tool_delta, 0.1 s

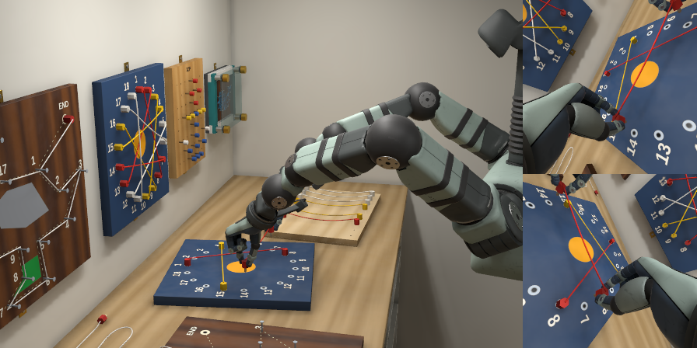R 18 574 1566, -1 100 0, -98 -1 -22, 2, tips 12 29 104, 13 49 105, 6 38 52, -9 36 47. L -40 577 1368, -1 100 2, 81 2 -59, 2, tips 12 -28 104, 15 -48 106, 6 -38 53, -8 -36 47. Base. Camera 1482, 0 27 96, 100 1 0

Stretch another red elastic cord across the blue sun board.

R493494508496504500498t501514495i502487495m500500500r500500500 L493505506502504500498t501486496i501515494m500500500r500500500 B500500500
